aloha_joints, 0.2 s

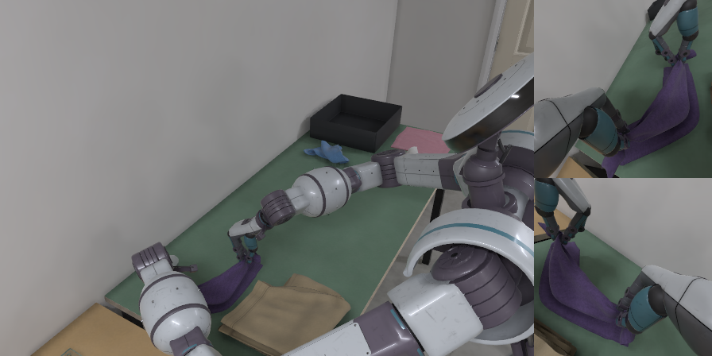R joints 79 34 -75 106 31 -79 69, 725 -26 893, 0 0 -100, 100 2 0, 0, tips 20 44 154, 31 62 155, 5 60 154. L joints 70 41 -50 82 73 -62 -21, 817 211 892, 0 0 -100, -67 75 0, 0, tips 20 -43 154, 30 -60 154, 4 -59 154. Torso joints 502. Base. Camera 20 905 1905, 47 -71 -52, -84 -54 -2
[1.225, 0.709, -0.871, 1.438, 1.266, -1.074, -0.373, 0.00, 0.020, -0.043, 0.154, 0.030, -0.060, 0.154, 0.004, -0.059, 0.154, 1.385, 0.585, -1.317, 1.843, 0.535, -1.383, 1.203, 0.00, 0.020, 0.044, 0.154, 0.031, 0.062, 0.155, 0.005, 0.060, 0.154, 0.502, 0.000, 0.000, 0.000]

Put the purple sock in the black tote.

[1.216, 0.691, -0.876, 1.402, 1.260, -1.053, -0.397, 0.00, 0.026, -0.082, 0.137, 0.028, -0.036, 0.142, 0.007, -0.049, 0.148, 1.375, 0.586, -1.336, 1.816, 0.521, -1.347, 1.206, 0.00, 0.026, 0.083, 0.137, 0.028, 0.038, 0.143, 0.007, 0.049, 0.148, 0.502, 0.000, 0.000, 0.000]
